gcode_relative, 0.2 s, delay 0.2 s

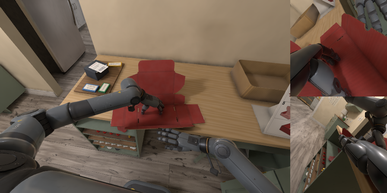R 352 -83 782, 8 37 -92, 19 91 38, 28, tips 57 103 74, 33 143 96, 6 153 102, -21 140 101. L 503 58 820, 2 0 -100, -28 96 -1, 80, tips 16 2 124, 28 -95 125, 6 -95 124, -17 -97 121. Base. Head 12 50. Camera 124 16 1408, 63 13 -77, 21 -98 0

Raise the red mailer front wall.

T1 G91 G1 X21.2 Y5.3 Z-1.7 A0.0 B0.0 C0.0 S28.1
T1 M100 (ring) 0.0 1.4 -2.2
T2 G91 G1 X0.1 Y0.5 Z-0.2 A0.0 B0.0 C0.0 S78.2
T2 M100 (thumb) -0.2 1.1 0.1
T2 M100 (middle) 0.0 -1.3 -0.1
